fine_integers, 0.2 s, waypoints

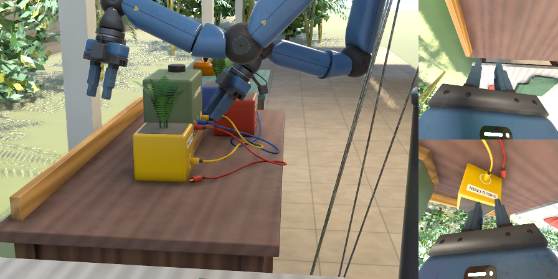R 457 118 1005, 49 31 -81, -74 64 -21, 30. L 630 417 1102, 10 28 -96, -99 -2 -10, 30. Base. Camera -158 1600 1361, 38 -89 -26, -92 -39 -1
45672,11795,100521,-11228,22582,782,2979,62993,41716,110215,-20596,19946,1800,3043,0,0,0

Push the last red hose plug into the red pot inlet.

45862,11613,100439,-11225,22594,827,2979,63228,41484,110154,-20583,19949,1858,3043,-748,62,431
